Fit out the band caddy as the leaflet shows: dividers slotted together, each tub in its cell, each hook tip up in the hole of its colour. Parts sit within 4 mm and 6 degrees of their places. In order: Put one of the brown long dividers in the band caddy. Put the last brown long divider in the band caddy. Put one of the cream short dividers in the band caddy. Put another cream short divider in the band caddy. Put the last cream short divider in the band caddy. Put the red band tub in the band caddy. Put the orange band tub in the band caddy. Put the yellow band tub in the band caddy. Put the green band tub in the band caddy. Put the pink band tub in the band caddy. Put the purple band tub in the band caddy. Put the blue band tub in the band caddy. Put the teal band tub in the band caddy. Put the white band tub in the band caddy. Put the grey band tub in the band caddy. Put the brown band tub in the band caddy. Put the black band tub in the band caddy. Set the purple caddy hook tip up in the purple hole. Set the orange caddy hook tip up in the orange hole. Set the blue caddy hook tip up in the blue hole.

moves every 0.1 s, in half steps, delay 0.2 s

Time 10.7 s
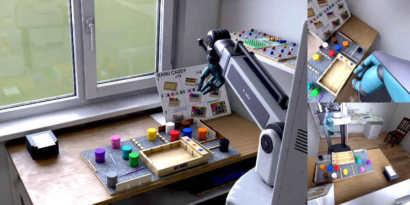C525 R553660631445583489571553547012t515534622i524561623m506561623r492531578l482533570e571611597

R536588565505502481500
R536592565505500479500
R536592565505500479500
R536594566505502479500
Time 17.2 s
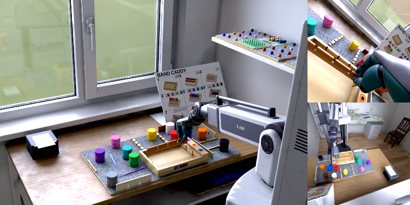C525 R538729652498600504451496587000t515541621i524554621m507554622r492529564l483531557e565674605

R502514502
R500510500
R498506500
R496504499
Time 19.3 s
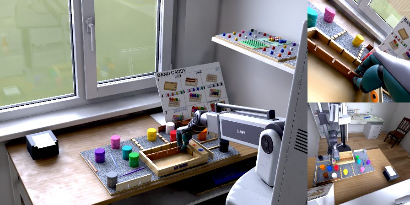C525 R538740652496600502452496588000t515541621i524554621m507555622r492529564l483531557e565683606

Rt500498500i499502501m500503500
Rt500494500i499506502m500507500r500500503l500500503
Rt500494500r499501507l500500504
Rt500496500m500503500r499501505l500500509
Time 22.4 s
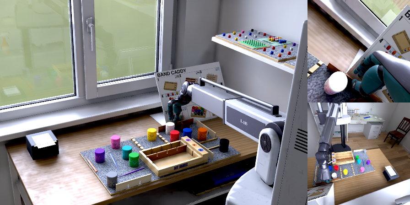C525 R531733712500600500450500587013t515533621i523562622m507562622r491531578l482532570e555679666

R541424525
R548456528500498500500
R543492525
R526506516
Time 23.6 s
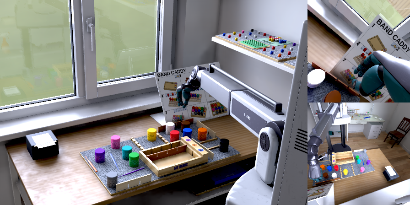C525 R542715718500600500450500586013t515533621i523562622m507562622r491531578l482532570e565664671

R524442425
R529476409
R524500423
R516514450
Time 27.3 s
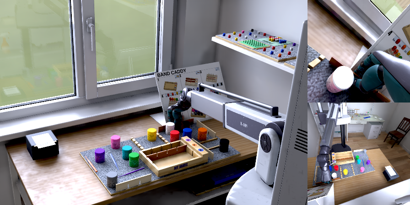C525 R531742712500600500450500587003t515537622i524555621m507555623r491531578l482532570e555686666

Rt505535481i497486494m498482490r500499496l501499496
Rt507542471i495477489m498478486r500499496l502499496
Rt507540472m497478486r500499496l502499496
Rt507540472m497477486r500499496l502500496
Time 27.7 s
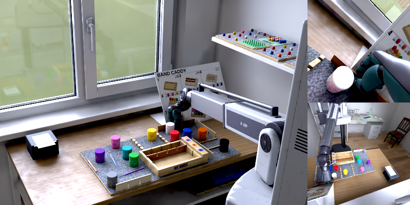C525 R531742712500600500450500587000t515540621i524555621m507553623r491531577l482532568e555686666

R500496500r500499496l501499496
R500478502i495477489r500499496l501499496
R500454502m497477485r500499496l500499496
R500432500
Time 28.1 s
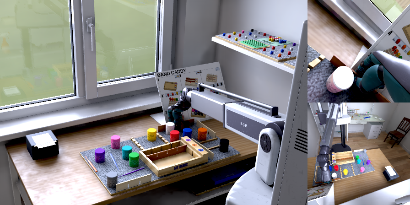C525 R531742712500600500450500587000t515541621i523554621m506553623r492530573l484531564e555686666

R501422496r500499496
R497416479r500499496l500501498
R495420457
R492444424
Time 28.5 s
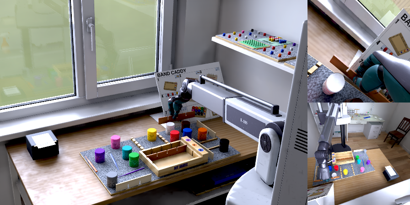C525 R532728712500600500450500587000t515541621i523554621m507553623r492528569l483530559e555674666

R488470395r500500497
R489490381
R489498379
R489502379
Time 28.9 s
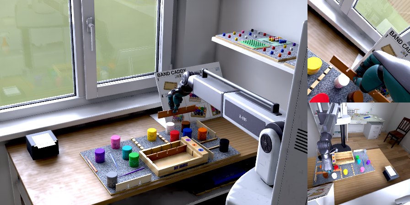C525 R530716697500600500450500587000t515541621i523554621m506553623r492528566l483531557e555663650

R489502379
R487502378
R489502381
R489506381
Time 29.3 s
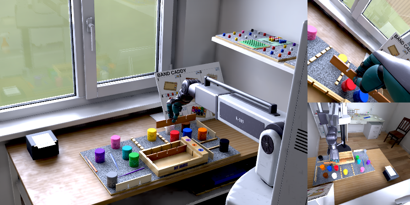C525 R528715670500600501450500587000t515541621i523554621m506553623r492528565l483531557e554662624

R489512381t506540473r500501498
R489532391498502500500
R491554405
R493560440
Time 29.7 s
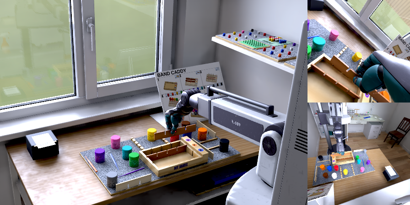C525 R525716644500600501450499587000t515541621i523554621m506553623r492528565l483531557e554663599

R496554471
R499534492
hold
hold
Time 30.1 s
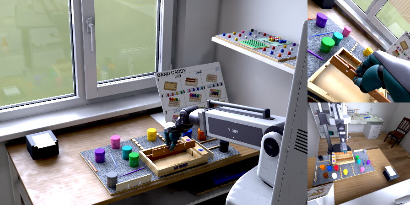C525 R524727630500600501451500587000t515541621i523554621m506553623r492528564l483531557e553671586

hold
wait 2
R499500504
R499502504
hold
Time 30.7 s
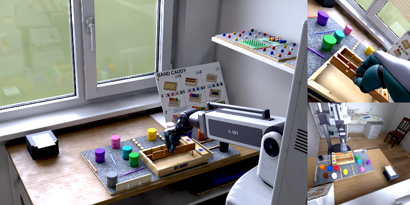C525 R524730629500600500451500587000t515541621i523554621m506553623r492528564l483531557e553673586

Rt506539474m497476484
hold
hold
R498500500505494507500
R498500498510488512500
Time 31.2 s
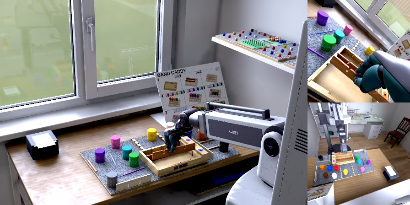C525 R524730629500600500451500587000t515541621i523554621m506553623r492528564l483531557e553673586

R500506498
R500512500
R498514502500500502500
R498512502
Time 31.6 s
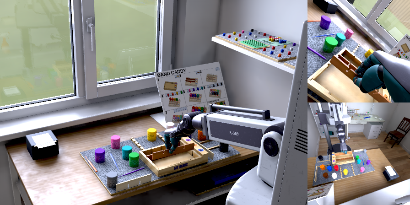C525 R523730629495600505447493584000t515541621i523554621m506553623r492528564l483531557e556674585

R500510502
R502508502
hold
R504502503500500498500
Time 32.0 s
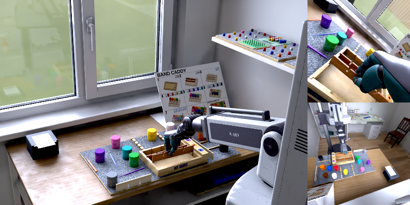C525 R523733629494600505447493584000t515541621i523554621m506553623r492528564l483531557e556677585

R502504502503500496500
R498506502503500494500
R498508502
R498508500
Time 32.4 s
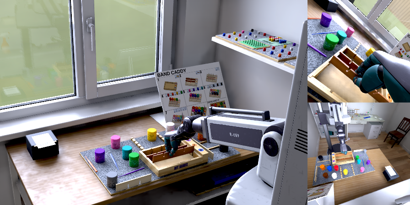C525 R524734629496600506447493584000t515541621i523554621m506553623r492528564l483531557e556677585

R498506500
hold
hold
R500510502
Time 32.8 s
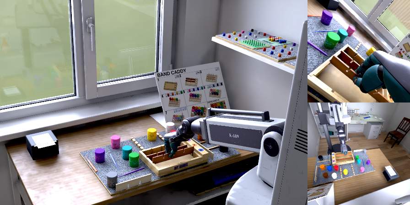C525 R523735629497600506447493584000t515541621i523553621m506553623r492528564l483531557e555678584

R500518502
R500520502
R500516502t504531483i496483493m498481489
R500512502t501511496i499494498m499493497r500500499
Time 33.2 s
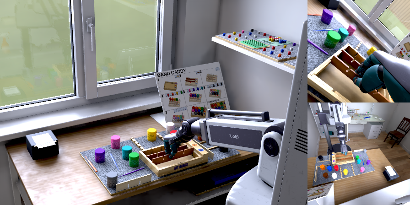C525 R523737629497600506446493584000t515541621i523553621m506553623r492528564l483531557e555680584

R500508502t500500499i499500500m500501500r500500501
Rt500500499i499502500r499500500
Ri500502500m500502499r500500499
Rt500501499i499501500r500500499
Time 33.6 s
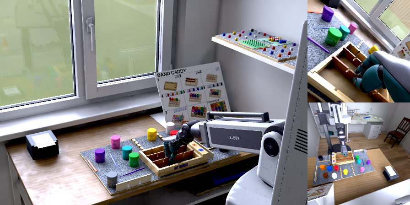C525 R523740629497600506447493584000t515538622i524553621m506553623r492528565l483531557e555682585

Rt500499500i499503501m500503500
Rt500495500i500507502m500507500r500500503l500500503
Rt500494500i500506501l500500505
Rt500497500i500503500m500504500r499502509l499501510
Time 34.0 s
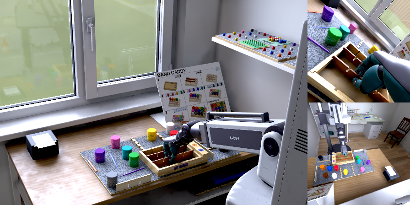C525 R523740629497600506447493584003t515538621i523556621m506555622r492528565l483531557e555682585

R498494500t500503500i500499499m500497500r499503511l499502512
R498476500500498500500t500505500i501498500
R498460502500490500500i501500500l500501505
R496460501498470498500
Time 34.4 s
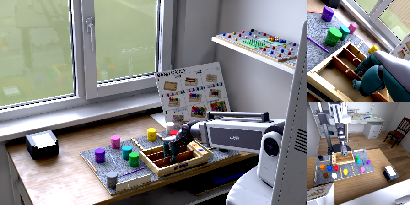C525 R523740629497600506447493584013t515533622i523562622m506561623r492529572l482531564e555682585

R490468500498450498500i500499500
R480480501498440498500i500499500
R472488500498438498500
R468492499496438497500i500499500
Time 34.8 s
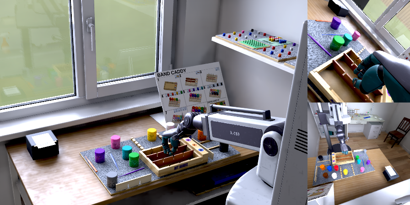C525 R523732629498600505434494575007t515537622i524561622m506558623r491531579l482532570e557675588

R468496499496438497500
R468500499496440497500
R468502499498440498500t500499500i500501500
R468504499496438497500t501505498i499498499m500497499r500500498l501500499
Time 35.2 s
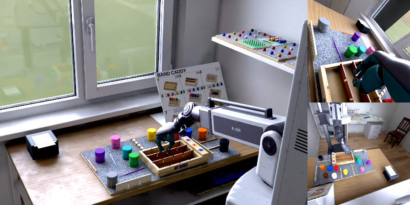C525 R516729628498600503405498532006t515538622i524559622m506557623r491531579l482532570e555673600

R470506499496442497500t500501500i500498499m500499500r500500499l501500500
R478508500496454499500t501505498i499496499m500498499r500500499
R488510500498470500500t501513494i499493498m499494497r500499496l501499498
R496506501498486500500t503524487i498487496m499488493l501499496
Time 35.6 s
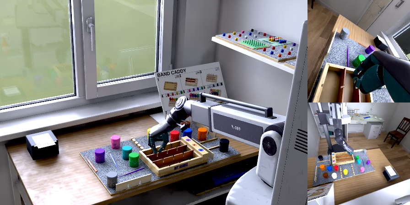C525 R509729628500600501401500488002t515540621i523558622m506556622r491531578l482532570e548674612

Rt504525486i497486495m499487493r500499496l502499496
Rt503518490i498489496m500491495r500499496l502500496
R500502500500500500500t499490505i500503501m501506503r500501503l500501502
Rt499489504i502505501r500501503l499502504
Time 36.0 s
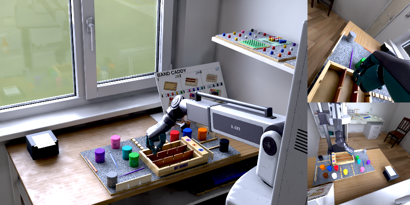C525 R508731627500600500403500475000t516548617i523554621m505551620r492531575l483531566e545675616

R500504502m500506503
R500518502m499503502r500500502
R500534502l500500502
R500538502l500500501
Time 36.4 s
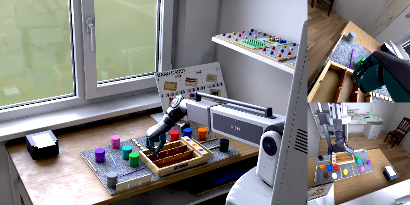C525 R508731627500600500403500475003t515539621i524558622m507556622r492531577l482532568e545675616

R498530502t501501501i499499500m500499500l500500502
R490520496l500500501
R483512489
R480506489
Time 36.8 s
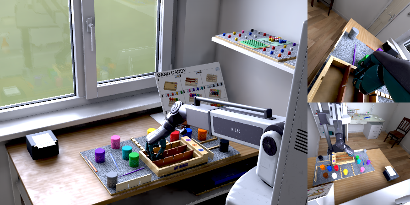C525 R508737628500600500403500475006t514537622i524558622m506558624r492531579l482533570e545681617

R479502491m501501500
R487502494m501504500
R492502497i502506501m501505501
Ri502506502m501506502
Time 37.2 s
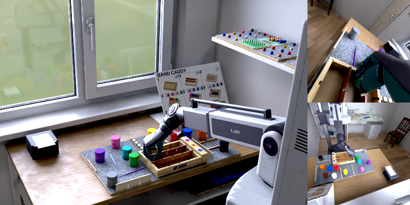C525 R504739626500600500403500475000t515538622i523553621m506553622r492531579l482532570e542682615

Ri502506501
Ri501506501m500505502
R500500500i501505501
R504496503m500503501
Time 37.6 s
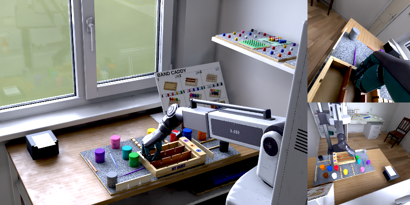C525 R503739625500600500403500475003t515538622i524556622m507556622r492531579l482532570e541683615

R505490505t500499500i500504501m500504501
R505470505t500496500i499504501m500503500
R505452505500508500500i499501500m500501499
R513450510500530498500
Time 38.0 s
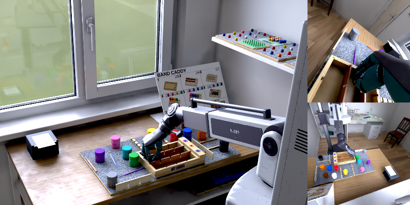C525 R504738625500600500403500475007t515538622i525561623m507560624r492531579l482532570e542682615

R526458516500552498500
R537474522500562500500i500499500
R544488527500564500500
R548496528500564500500
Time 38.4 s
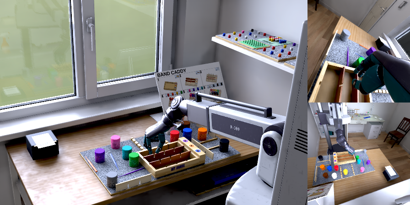C525 R506730627501600500401501490012t515535622i524562623m507561623r492531579l482532570e546673611

R550498530502566500500
R550500530502566500500
R548502530500564498500
R550502530500566498500
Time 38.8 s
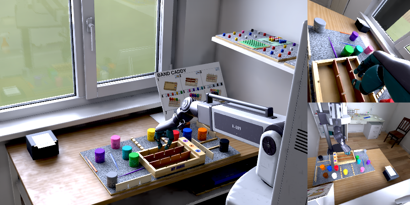C525 R516727632500600499407500537012t515534622i524561623m507561623r492531579l482532570e555671603

R550502530500566498500
R550502528500566498500
R548502530502564498500
R548502530502564498500
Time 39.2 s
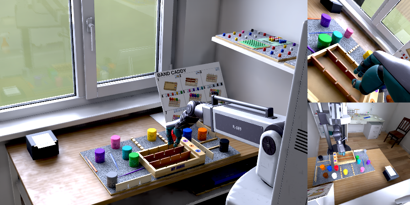C525 R529727639500600499441500581012t515534622i524561623m507561623r492531579l482532570e559671598

R548502530500566498500
R548502530500566498500
R550502530500566498500
R550502530499566496500
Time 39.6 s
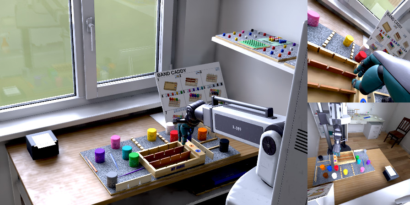C525 R539727646499600500486500599012t515534622i524561623m507561623r492531579l482532570e558671597

R548504530499566496500
R548506530500566498500
R548508530500566498500
R546516530498566498500
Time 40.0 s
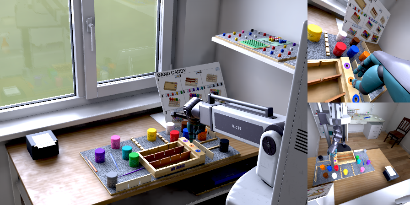C525 R550727652499600500534501594012t515534622i524561623m507561623r492531579l482532570e555671602

R540524527498564498500
R527528519498552498500
R513526508499536496500
R504518503498518498500
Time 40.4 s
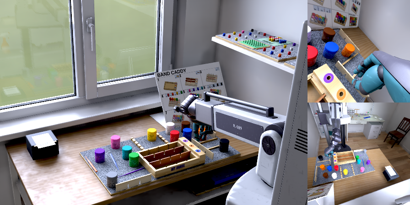C525 R560730657499600500574501567012t515534622i524561623m507561623r492531579l482532570e553674614

hold
R500502500500502500500
hold
R498500502
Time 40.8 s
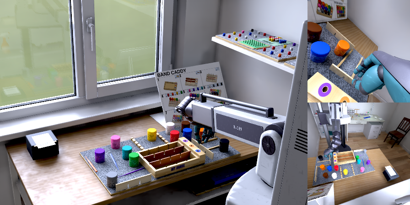C525 R562733658499600500584500554012t515534622i524561623m507561623r492531579l482532570e551677618

R498502502
R500510502
R500518500
R500522500
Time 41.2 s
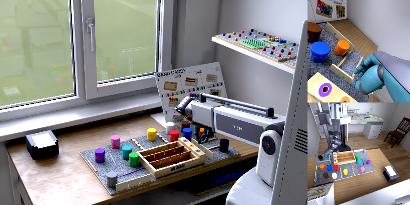C525 R562733658500600500585500553012t515534622i524561623m507561623r492531579l482532570e551677618

R500524500
R500524502
R500520502t500503499i500498499m500499500
R498514502t500506500i500495499m500495500
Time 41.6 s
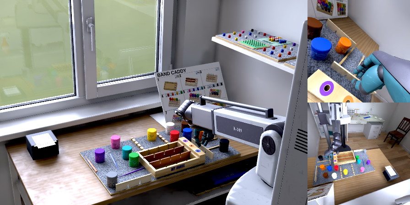C525 R562738658500600500585500553012t515534622i524561623m507561623r492531579l482532570e551681618

R498508500i500497499
R500504500t500504500i500500501m500495500
Rt500505499i500501500m500495500
Rt500500499m499500500
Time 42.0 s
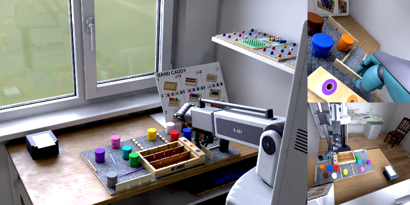C525 R562741658500600500585500553004t515539622i524557622m507558623r492531579l482532570e550684618

hold
Ri500501500m500501499
hold
Rt500499500
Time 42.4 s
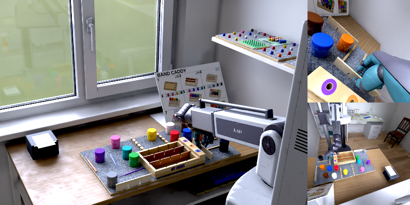C525 R562741658500600500585500553003t515539622i524559622m506557623r492531579l482532570e550684618

hold
hold
Rt501514494i499498499m499494497r500500498l501500499
Rt500501500i500505501m499500500r500500499l501500500
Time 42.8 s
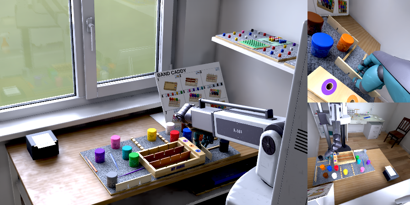C525 R562741658500600500585500553004t515539622i524559622m507557623r492531579l482532570e550684618

Rt500498501i500503501m500501501
Rt502512495i499495499m500492497r500499498l500500499
Rt505530482i498485495m499483491r500499496l501499496
Rt507539473i497479492m498478487
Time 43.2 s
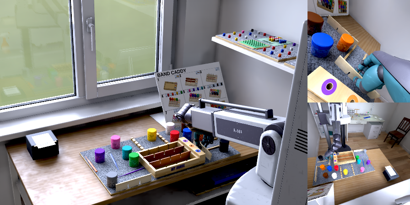C525 R562741658500600500585500553004t515540621i523562622m506557623r492531578l482532570e550684618

Rt506536474m498478486r500499496l502499496
Rt506535475r500499496l501499496
Rr500499496
R500498502t505533477i496482493m498480488r500499496l501499496
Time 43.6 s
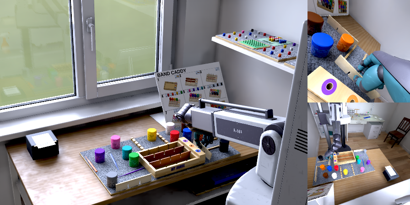C525 R562741658500600500585500553000t516544620i524558622m506555622r492530575l483531566e550684618

R500480502t503528483i497486495m499483490r500499496l501500496
R498456500t502524486i498488496m499485492r500499496
R487432494501498496500t502521489i499490497m499486492r500499496l500500498
R470420485501496494500t502519490i499491497m500487493r500499496l500500498
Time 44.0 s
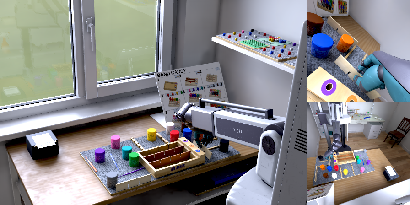C525 R562740658500600500585500553000t516545620i522559622m506556622r492529570l484530561e550683618

R440436468503496492500t501517491r500500496
R411462451504496490500t499516492i499492497m498489494l500501499
R394484443504494490500t500515493i499492498
R390496440506494491500t500515493r500501498
